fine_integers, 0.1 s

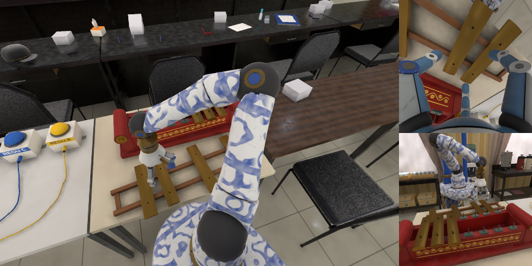R 395 19 121, 0 -1 -100, 20 98 -1, 96, tips 0 -56 146, 49 28 147, -48 28 147. Base. Camera 3 104 754, 53 -39 -75, -59 -81 0
39451,1892,12138,-3147,-31240,88,9630,0,-5628,14634,4875,2795,14664,-4838,2817,14667,0,0,0

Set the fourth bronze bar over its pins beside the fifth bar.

39125,2296,8666,-3156,-31225,-27,9670,0,-5678,14635,4916,2821,14670,-4874,2810,14673,2,-12,1
